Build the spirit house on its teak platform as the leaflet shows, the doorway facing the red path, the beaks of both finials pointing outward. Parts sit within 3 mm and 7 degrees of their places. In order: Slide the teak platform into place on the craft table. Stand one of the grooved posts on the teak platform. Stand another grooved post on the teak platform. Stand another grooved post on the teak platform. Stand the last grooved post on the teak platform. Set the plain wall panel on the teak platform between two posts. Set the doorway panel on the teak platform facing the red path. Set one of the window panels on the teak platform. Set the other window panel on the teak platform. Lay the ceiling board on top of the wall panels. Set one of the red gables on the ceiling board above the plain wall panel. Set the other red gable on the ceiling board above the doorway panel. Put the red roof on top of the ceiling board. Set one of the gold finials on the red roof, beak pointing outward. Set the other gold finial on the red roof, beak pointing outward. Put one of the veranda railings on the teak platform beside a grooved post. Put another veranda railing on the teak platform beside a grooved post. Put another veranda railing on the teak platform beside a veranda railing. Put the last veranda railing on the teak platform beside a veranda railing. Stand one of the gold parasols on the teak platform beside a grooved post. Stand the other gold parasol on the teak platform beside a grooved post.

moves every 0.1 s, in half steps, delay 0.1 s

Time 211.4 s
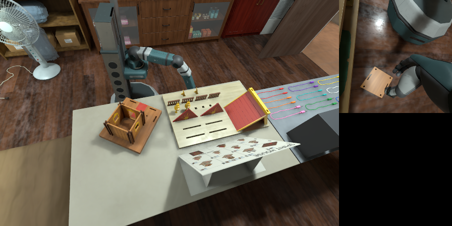C557 R579833475548585476423553535046t515516625i521577625m504578626e531699493

R500540500e500542500
R500544500e500544500
R500546500e500546500
R500544500e500544500
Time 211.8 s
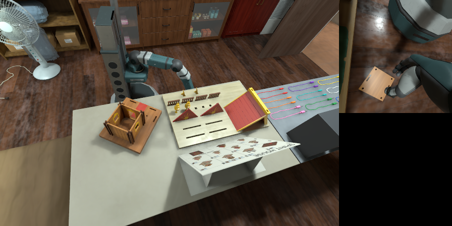C557 R579841475548585476423553535046t515516625i521577625m504578626e531709493

R500540500e500540500
R500540500e500540500
R500538500e500538500
R500534500e500534500
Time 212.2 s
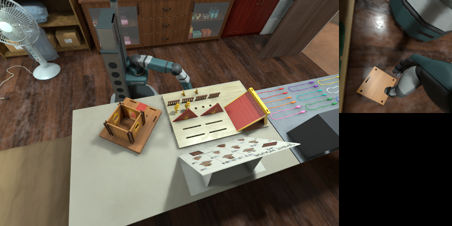C557 R579851475548585476423553535046t515516625i521577625m504578626e531718493

R500532500e500532500
R500532500e500532500
R500530500e500532500
R500534500e500534500
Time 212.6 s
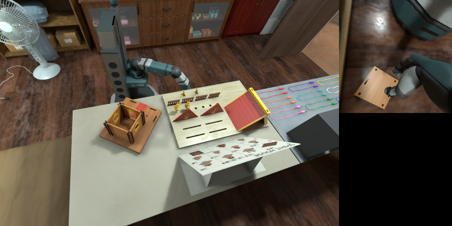C557 R579858475548585476423553535046t515516625i521577625m504578626e531724493

R500534500e500536500
R500534500e500536500
R500538500e500538500
R500538500e500538500
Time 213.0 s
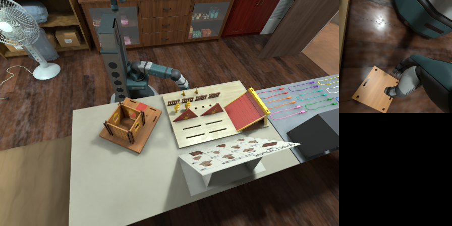C557 R579866475548585476423553535046t515516625i521577625m504578626e531733493

R500530500e499530502
R500522500e499522502
R500512500
hold
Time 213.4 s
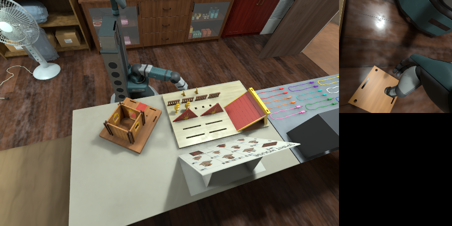C557 R579871475548585476423553535046t515516625i521577625m504578626e531737493

R500502500
hold
hold
R499526502
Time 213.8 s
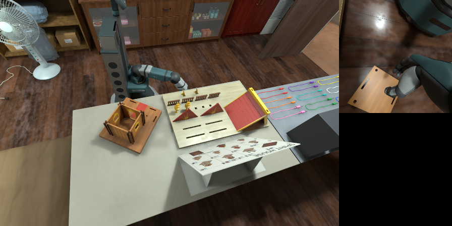C557 R579871475548585476423553535046t515516625i521577625m504578626e531738493

R501552503
R499568504
R499570504500498500500
R501564503
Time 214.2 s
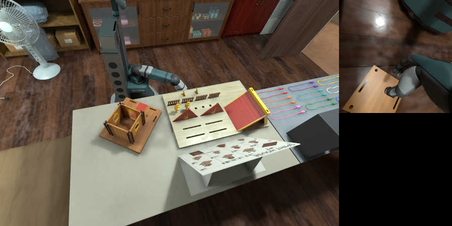C557 R579883476548585476423553535046t515516625i521577625m504578626e531751494

R502550501
R504536501500500500500
R511526498
R518514495
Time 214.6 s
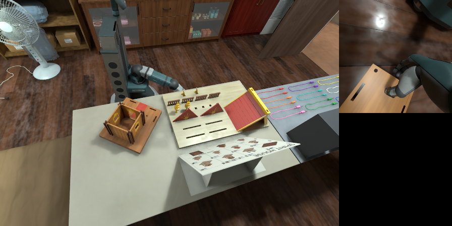C557 R581893476547585477422553535046t515516625i521577625m504578626e529762494

R522504493
R526502491
R524500492
R521492494
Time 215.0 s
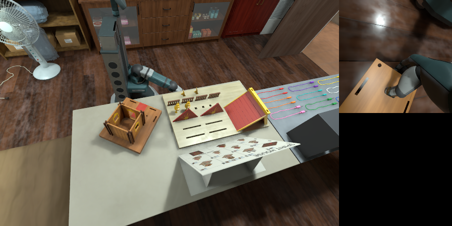C557 R585894474547585477422552535046t515516625i521577625m504577625e528768495

R514484497
R512474496
R513468494
R515464496
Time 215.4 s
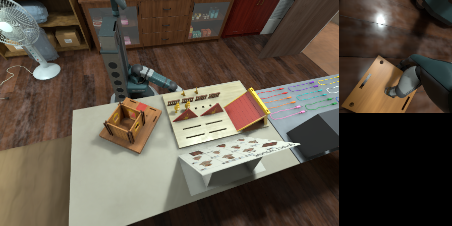C557 R588888473547585477423553535047t515516625i521577625m504577626e529764494

R517464497
R518466495
R519466493
R522466493
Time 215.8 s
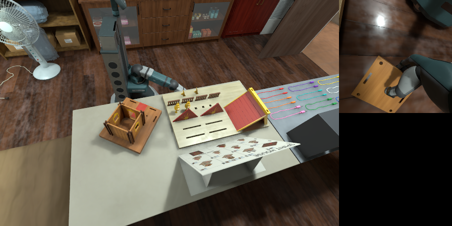C557 R592882472547585477422553535047t515516625i521578625m504577626e530759494

R523468494
R524472492
R527472492500502500500
R526476493m500499500
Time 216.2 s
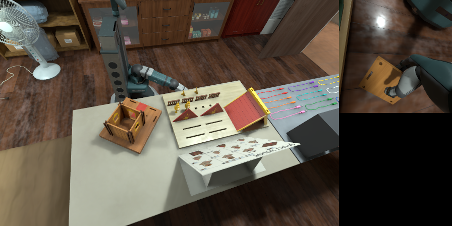C557 R597875471547585477423553535047t515516625i521578625m504578626e530759494

R523482494m500498499
R515488496
R507496497
hold
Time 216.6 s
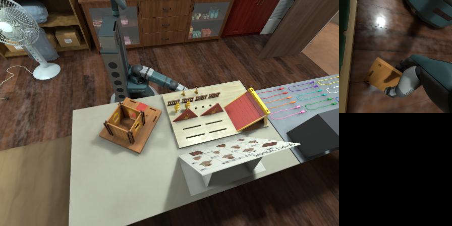C557 R601871470547585476423553535047t515516625i521577625m504577625e529762494

hold
hold
R497500501t500505500i500495500m500501500
R496502502
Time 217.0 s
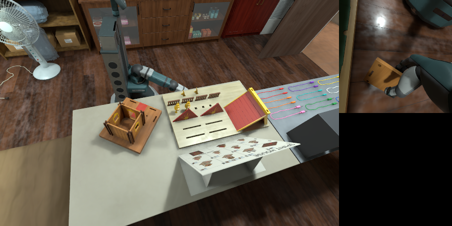C557 R601871470547585476423553535045t515517625i521577625m504577625e529762494

R493504503t500505500i500495500
R493504503t500505500i500501500
R493502503t500504500i500501500
R495502504t500504500
